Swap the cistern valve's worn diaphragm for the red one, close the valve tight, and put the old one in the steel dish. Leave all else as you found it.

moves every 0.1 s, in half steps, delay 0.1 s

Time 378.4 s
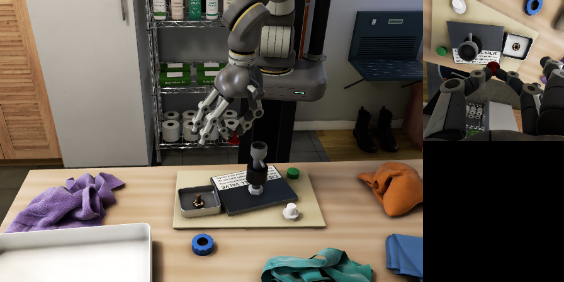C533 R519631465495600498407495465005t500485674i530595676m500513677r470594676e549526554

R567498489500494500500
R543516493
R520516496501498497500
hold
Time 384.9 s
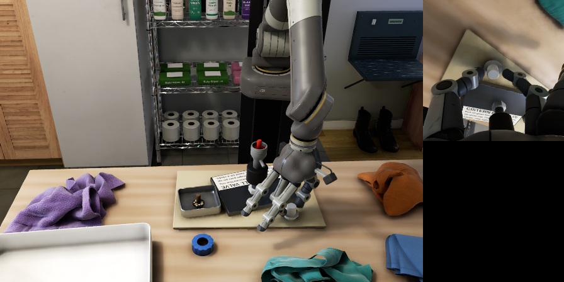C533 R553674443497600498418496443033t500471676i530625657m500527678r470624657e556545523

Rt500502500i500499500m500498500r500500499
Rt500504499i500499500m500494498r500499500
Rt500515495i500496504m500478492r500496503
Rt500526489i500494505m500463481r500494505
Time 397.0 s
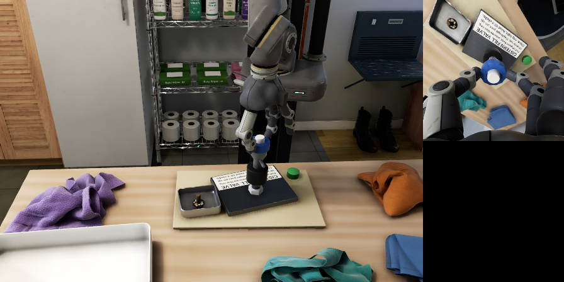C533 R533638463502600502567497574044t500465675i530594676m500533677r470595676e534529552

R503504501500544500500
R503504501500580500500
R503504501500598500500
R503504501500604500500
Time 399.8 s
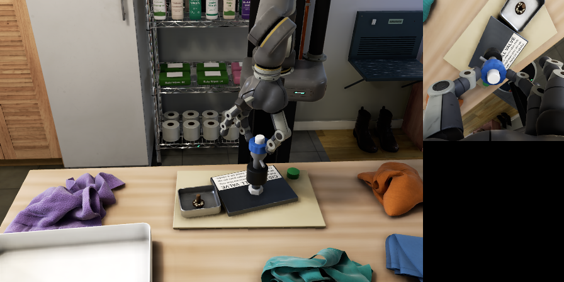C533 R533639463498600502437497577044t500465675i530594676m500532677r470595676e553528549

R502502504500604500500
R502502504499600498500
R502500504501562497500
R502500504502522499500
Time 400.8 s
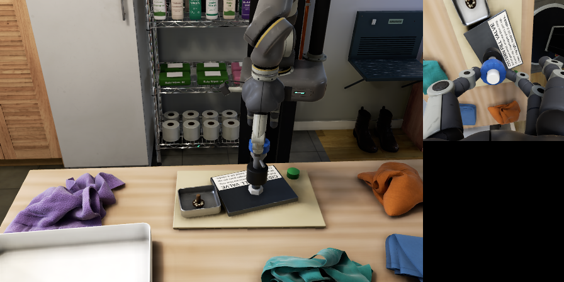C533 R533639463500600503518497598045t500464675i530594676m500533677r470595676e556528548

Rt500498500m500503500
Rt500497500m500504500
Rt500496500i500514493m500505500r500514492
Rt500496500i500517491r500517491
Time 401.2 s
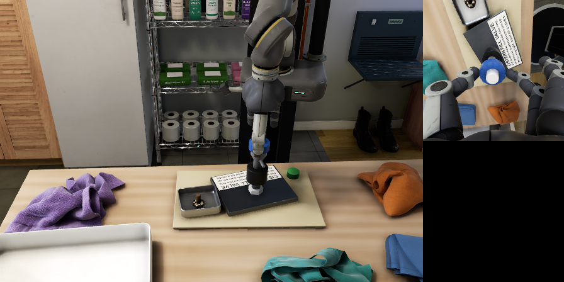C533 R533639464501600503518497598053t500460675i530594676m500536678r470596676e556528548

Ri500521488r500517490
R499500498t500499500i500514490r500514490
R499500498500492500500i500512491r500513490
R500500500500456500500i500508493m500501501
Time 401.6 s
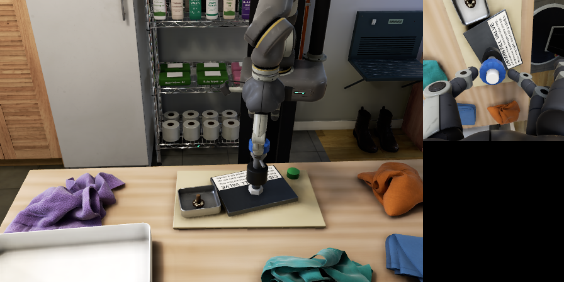C533 R533639464501600503517497598058t500458675i530617663m500539677r470616663e556528548

R500498500500418500500i500506495
R498498501500402500500r500502498
R498498501500400500500
R500500500500400500500r500501499
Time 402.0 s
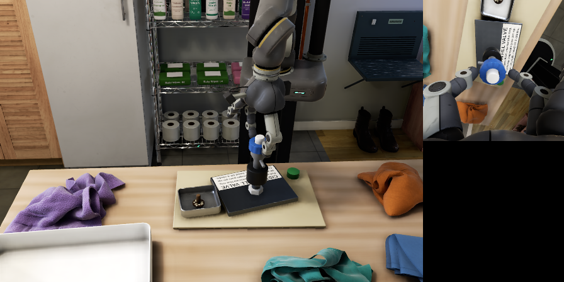C533 R533639464499600503457497590059t500458675i530624657m500540678r470624658e554528549

R500500500500398500500
R499500498499398498500
R499498498499400498500
R500498500500400500500
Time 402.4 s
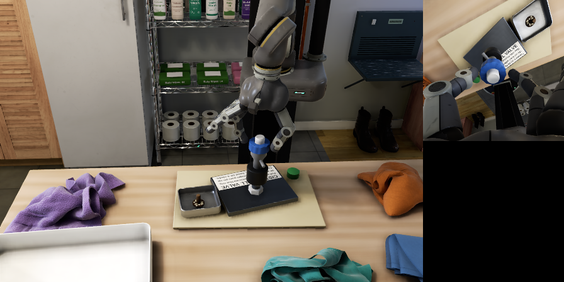C533 R532639463498600501406497535059t500458675i530624657m500540678r470625657e552527550

R500500500500398500500
R500500500500400500500
R498500501500402500500
R500500500500404500500
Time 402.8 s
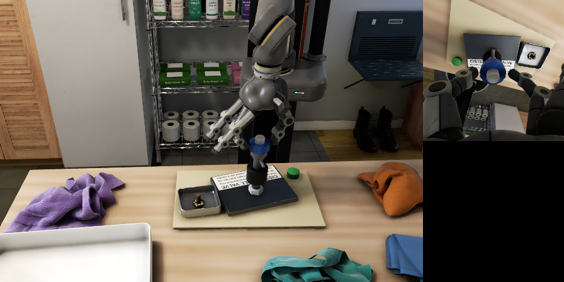C533 R533639463497600499409497459059t500458675i530624657m500540678r470625657e550527552

R502500499500404500500
R500500500500404500500
R500500500500404500500e481500506
R500500500500404500500
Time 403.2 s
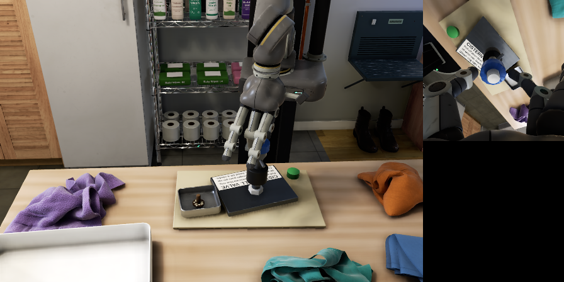C533 R533639463498600497460497408059t500458675i530624657m500540678r470625657e548527553

R500500500500404500500
R500500500500404500500
R500500500500404500500
R500500500502404499500
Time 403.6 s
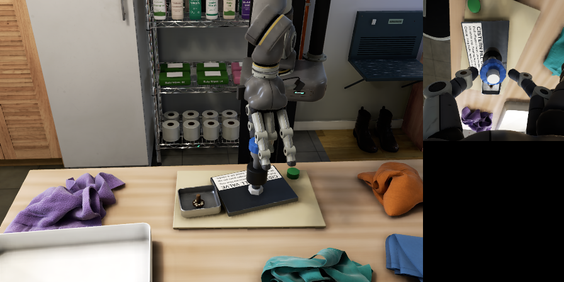C533 R533639463500600497533497406059t500458675i530624657m500540678r470625657e544527554

R500500500502404499500
R500500500500404500500
R501500502500404500500
R501500502500402500500
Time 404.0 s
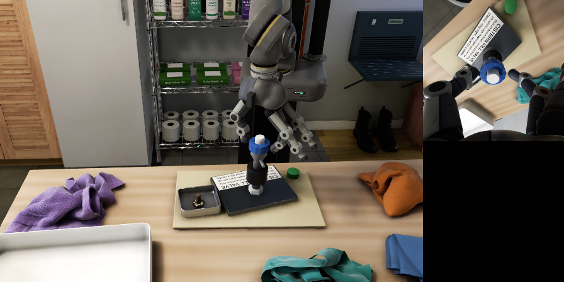C533 R533639463502600499588497453059t500458675i530624657m500540678r470625657e541527553

R500500500500402500500
R500500500500402500500
R500500500500400500500
R498500501500400500500
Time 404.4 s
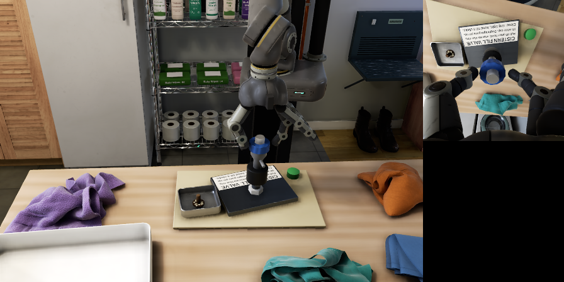C533 R533639464503600501596497526059t500458675i530624657m500540678r470625657e538528553

R498500501500404500500
R500500500500438500500
R502500499500478500500
R500500500
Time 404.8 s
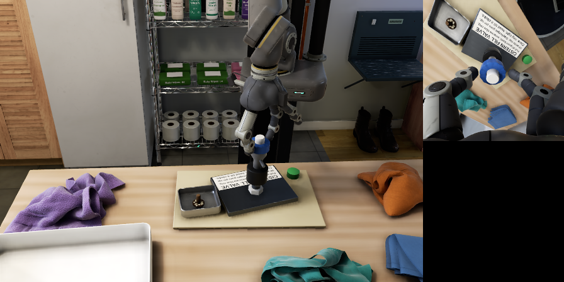C533 R533639463502600502567497574059t500458675i530624657m500540678r470625657e535529552

hold
Rt500503501m500496500
Rt500511501m500488500
Rt500506499i500499501m500490498r500498502
Rt500502500i500501500m500498500r500500501
Rt500508498i500499501m500489497r500499501
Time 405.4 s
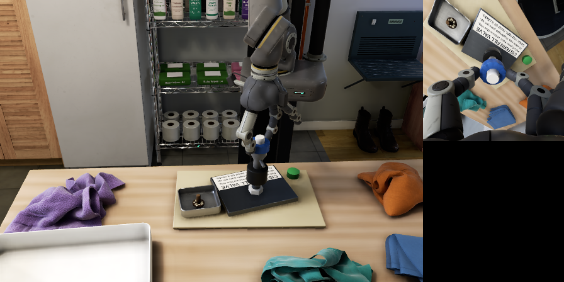C533 R533639463502600502567497574048t500462676i530624657m500533678r470624657e535529552

Rt500520495i500494505m500471491r500495504
Rt500531490i500493506m500457482r500493506
Rt500532488i500492506m500455479r500493506
R500498500500504500500t500532488i500492506m500455479r500494504
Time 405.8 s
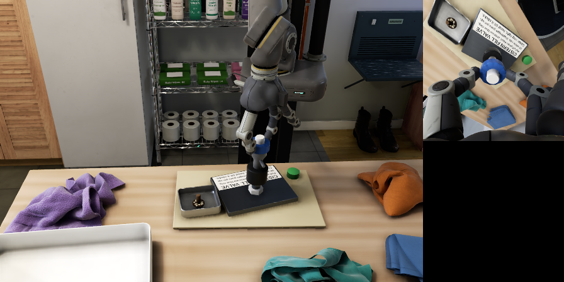C533 R533639463502600502567497574045t500464676i530620661m500532678r470617664e535529552

R500500500500538500500t500531489i500492506m500455480r500495504
R500500500500580500500i500492505r500495503
R502500499500600500500i500492505r500494504
R500500500500602500500i500492505
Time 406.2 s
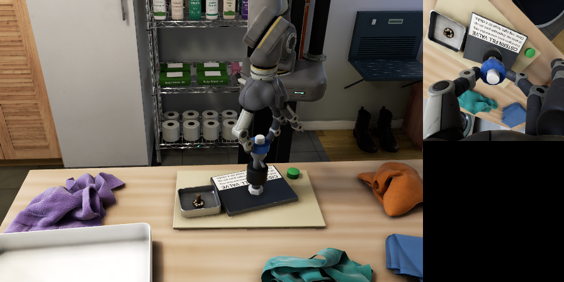C533 R533639463502600501586497551044t500464675i530610668m500532678r470610669e536529552

R500500500500600500500i500492505r500495503
R500500500500598500500i500492504
R500500500500596500500
R500500500500596500500i500495502m500455480r500498501
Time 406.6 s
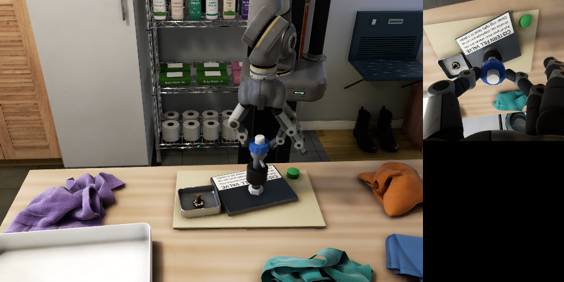C533 R533639463503600499597497476044t500464675i530600674m500532678r470604672e540528553

R500500500500596500500
R500500500500598500500i500497501r500497501
R500500500500598500500
R500500500500596500500r500497501
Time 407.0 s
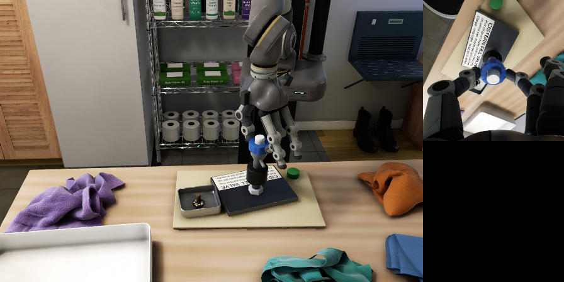C533 R533639463502600498555497417044t500464675i530596676m500532678r470601674e543527553

R500500500500596500500r500496502
R500500500500596500500
R500500500500598500500r500496502
R498500501500598500500
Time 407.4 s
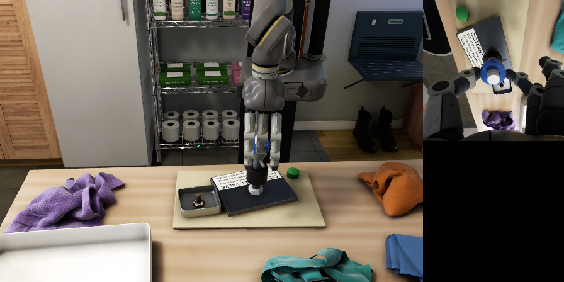C533 R533639463500600497485497401044t500464675i530594676m500532678r470597675e546527553

R498500501500596500500
R498500501500596500500
R498500501500596500500e504502494
R500500500500598500500
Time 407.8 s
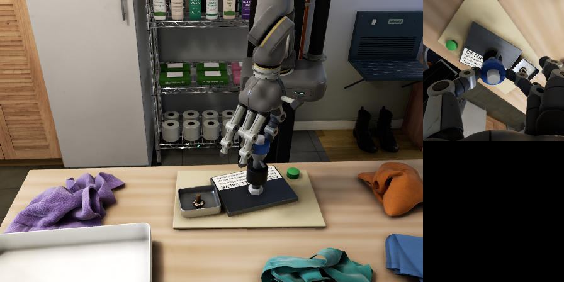C533 R533639463498600498422497438044t500464675i530594676m500532678r470595676e549527552

R498500501500600500500
R498500501500600500500
R499500503500602500500
R499500503500602500500
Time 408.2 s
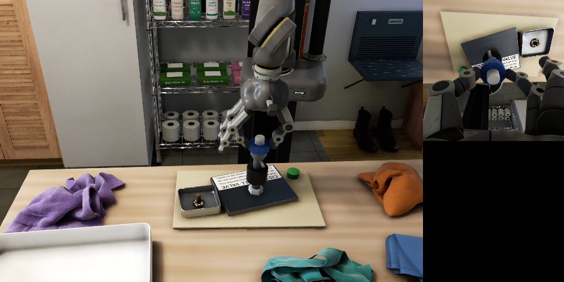C533 R533640463497600500400497508044t500464675i530594676m500532678r470595676e551527551

R501500502500602500500
R501500502500602500500
R501500502500602500500
R501500502500602500500
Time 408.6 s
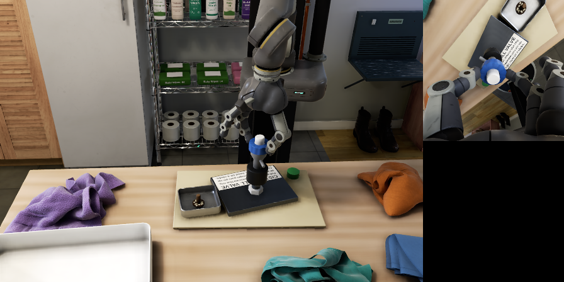C533 R533640463498600502435497576044t500464675i530594676m500532678r470595676e553528549

R501500502500602500500
R501500502500600500500
R501500502500564500500
R501500502500524500500
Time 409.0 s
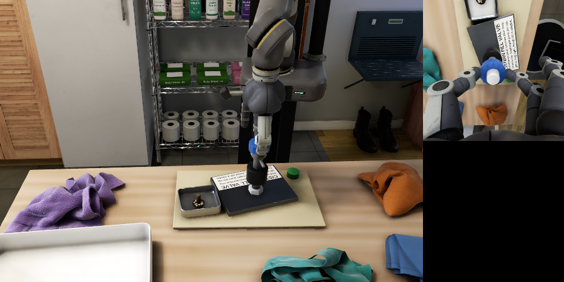C533 R533640463500600503508497600044t500464675i530594676m500532678r470595676e556528548

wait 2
Rt500525492m500463485
Rt500510498m500485496
Rt500499500m500501500
Rt500498500m500502500
Rt500497500m500503500
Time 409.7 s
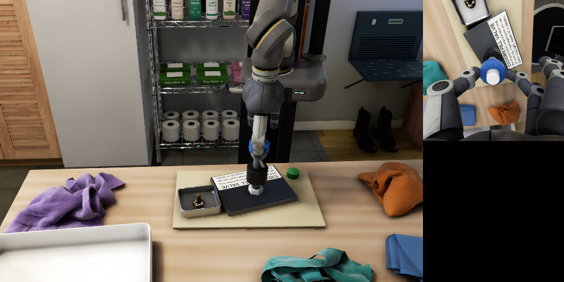C533 R533640464500600503518497598046t500463676i530594676m500533678r470595676e557528548

Rt500497500m500503500
Rt500495500i500513493m500506500r500513493
Rt500495500i500517491r500517491
Rt500498500i500521487r500517490
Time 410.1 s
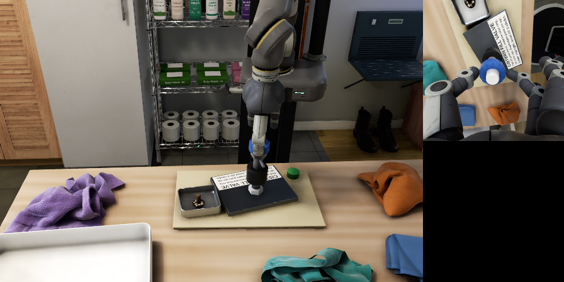C533 R533640464500600503518497598054t500459676i530597675m500537678r470598675e557528548

Ri500517489r500514490
R499500498500494500500t500501500i500513491r500511492
R499498498500458500500i500508494r500510492
R498498501500418500500
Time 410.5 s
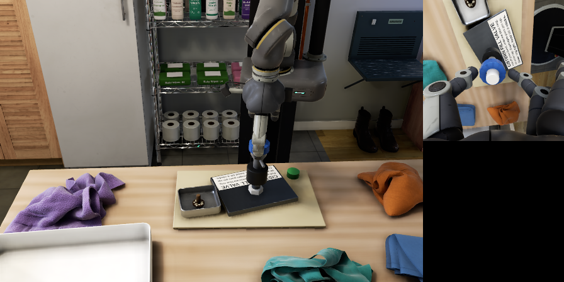C533 R533640464500600503516497599060t500457676i530621660m500540678r470618663e556528548

R498498501500398500500r500504497
R500500500500394500500
R500500500500394500500i500500499
R500500500500396500500
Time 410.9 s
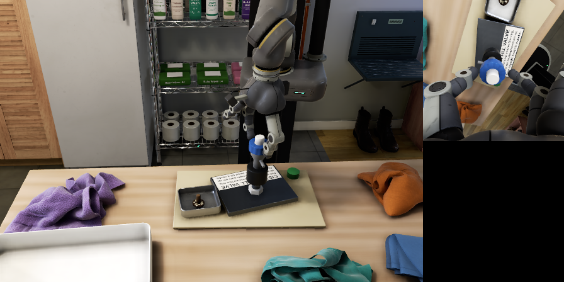C533 R532640464498600502448497585059t500457676i530624657m500540678r470624658e554528549

R500498500500398500500i500502498r500502498
R500498500499400498500i500503497
R499500498500400500500i500503497
R499500498500400500500i500505496
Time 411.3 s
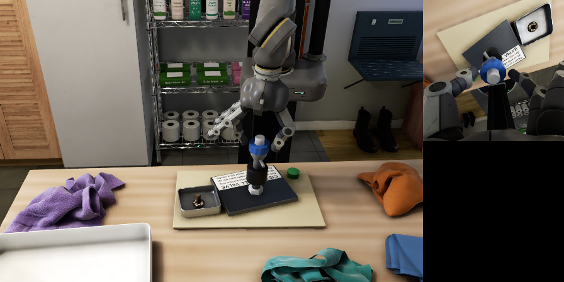C533 R533639463497600500403497523059t500457676i530621660m500540678r470623658e552527550

R500500500500400500500
R501500502500402500500i500505496e482498508
R500500500500404500500
R499500498500404500500i500501499
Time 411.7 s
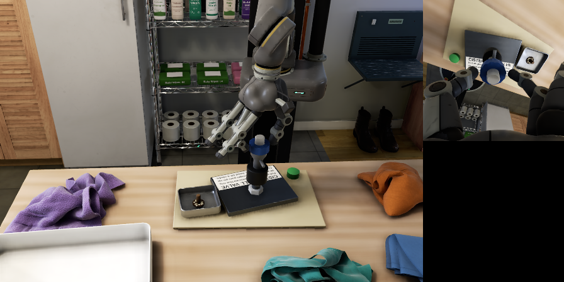C533 R533639463497600498414497449059t500457676i530624658m500540678r470623659e549527552

R502500499500404500500
R501498502500404500500
R498498501500404500500
R500500500500404500500
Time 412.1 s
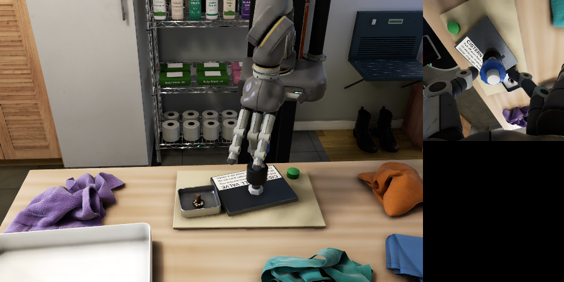C533 R533639463499600497471497404059t500457676i530625657m500540678r470623659e546527553

R502500499500404500500
R500500500500404500500
R500500500500404500500
R500500500500404500500
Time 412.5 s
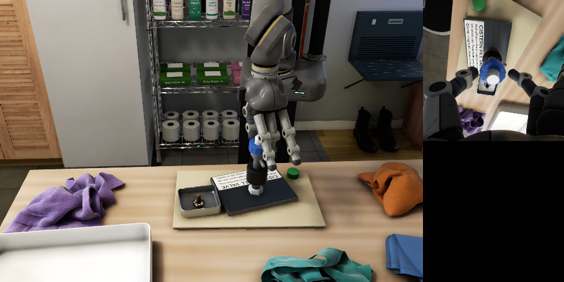C533 R533639463501600497543497410059t500457676i530625657m500540678r470623659e543527553

R500500500501402502500
R500500500501402502500
R500500500500404500500
R499500503500404500500
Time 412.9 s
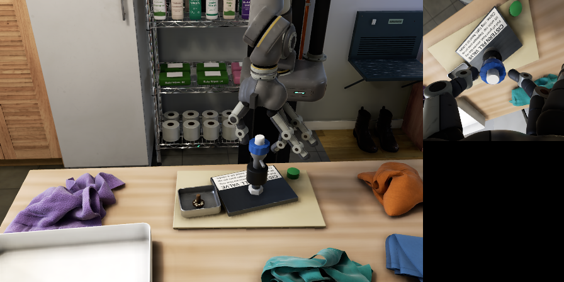C533 R533639463502600499593497463059t500457676i530625657m500540678r470623659e540528553

R501500502500402500500
R500500500500400500500
R500502500500398500500
R498500501501406502500
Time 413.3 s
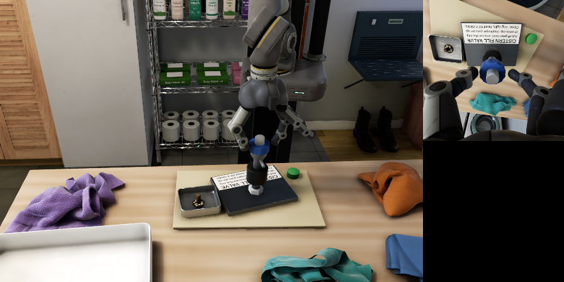C533 R533639463503600500593497537059t500457676i530625657m500540678r470623659e537528552

R500498500500442500500e484506498
hold
hold
hold
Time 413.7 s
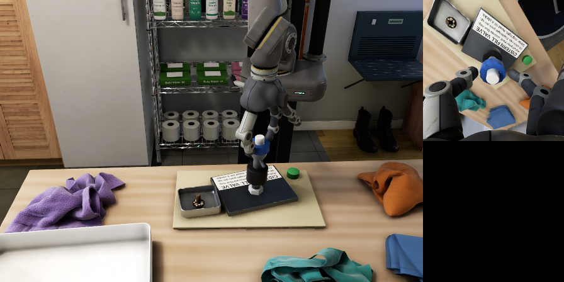C533 R533639463502600502567497574059t500457676i530625657m500540678r470623659e534529552

Rt500504500m500496500r500502498
Rt500512500m500489500
Rt500507499i500498501m500489498r500501499
Rt500499500i500500499m500498500r500502498
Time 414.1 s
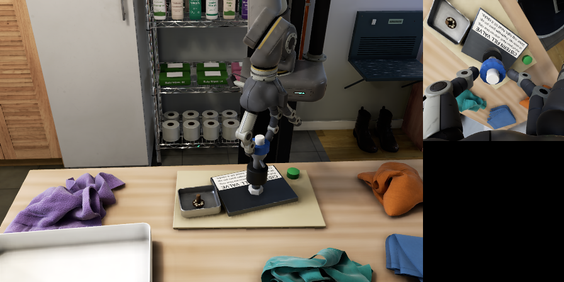C533 R533639463502600502567497574052t500461676i530625657m500536678r470622659e534529552

Rt500508498i500499501m500488497r500501499
Rt500521495i500496504m500471491r500499501
Rt500532489i500493506m500457481r500495504
R500500500t500532489i500492506m500457481r500492506
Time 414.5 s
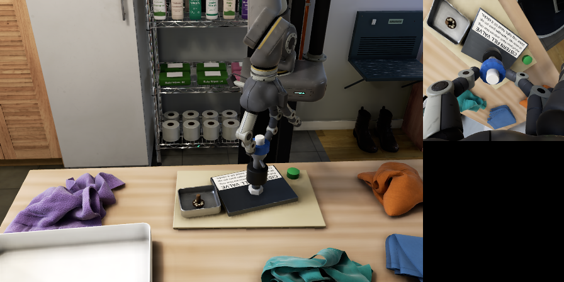C533 R533639463502600502567497574046t500463676i530623658m500532678r470621661e534529552

R500500500500506500500i500492506m500456480r500491506
R501502502500542500500t500531489i500492506r500492506
R500502500500582500500i500492505r500492505
R500502500500598500500i500492505r500492505
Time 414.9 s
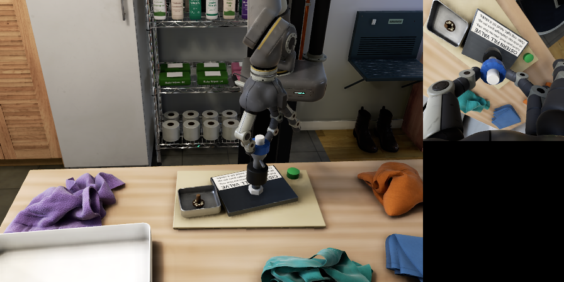C533 R533640463502600501577497564044t500464675i530613666m500532677r470611668e535529552

R500502500500600500500i500492505r500495503
R500502500500602500500i500492505r500495503
R500502500500602500500i500492505r500495502
R500502500500600500500
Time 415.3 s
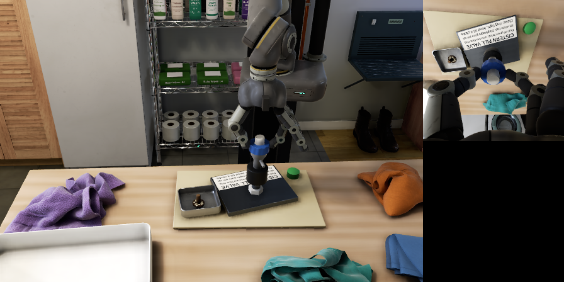C533 R533640463503600499600497493044t500464675i530603673m500532677r470604672e538528553

R500502500500596500500i500497501m500455480r500497501
R500502500500596500500r500495502
R500502500500596500500
R500502500500596500500i500497501
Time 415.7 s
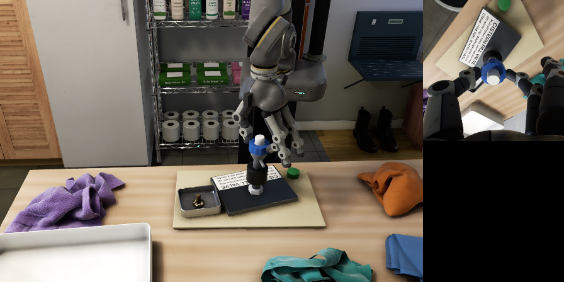C533 R533640463502600498568497427044t500465675i530597675m500532677r470598675e542527553

R500502500500596500500
R499502498500596500500
R499502498500596500500
R500502500500596500500
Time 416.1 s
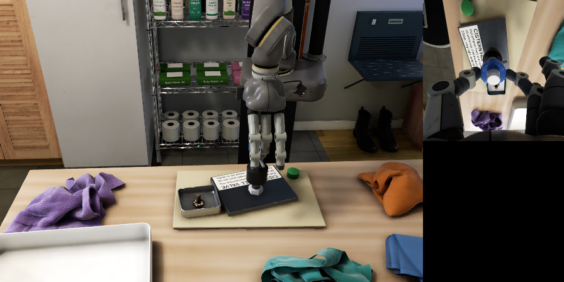C533 R533640463500600497501497400044t500464675i530595676m500532677r470595676e545527553

R500502500500596500500
R498502501500596500500
R498502501500596500500
R498502501500598500500
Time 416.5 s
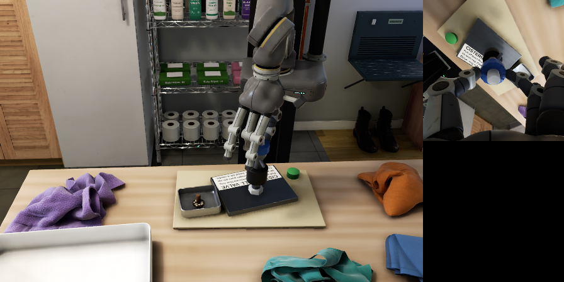C533 R533640463498600498433497426044t500465675i530595676m500532677r470595676e548527552

R498502501500600500500
R498504501500600500500
R498506501500600500500
R498508501500602500500
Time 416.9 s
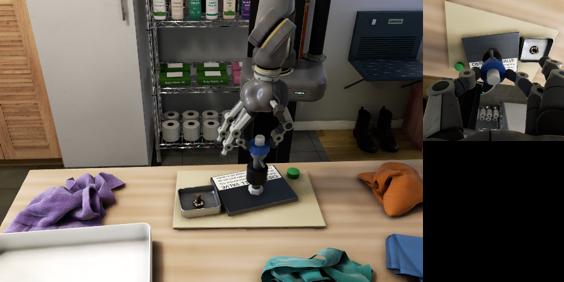C533 R533640463497600500400497492044t500464675i530595676m500532677r470595676e551527551

R498510501500602500500
R498510501500596500500
R498510501500586500500
R499510503500574500500e501502493
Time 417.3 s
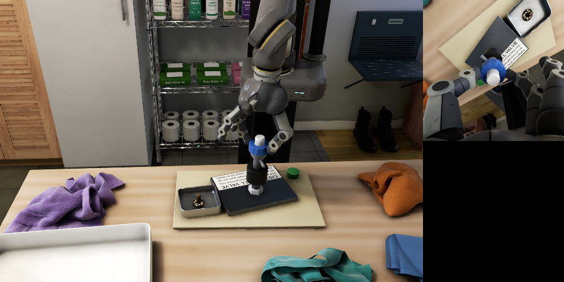C533 R533640463498600501422497563044t500465675i530595676m500532677r470595676e553528549

R499510503502562499500
R498510501502544499500
R500510500500522500500
R501510502
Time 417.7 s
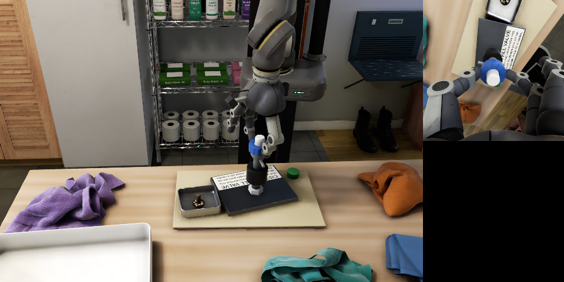C533 R532640463499600502458497591044t500465675i530595676m500532677r470595676e554528548

hold
hold
R501510502502526499500
R501510502502550499500
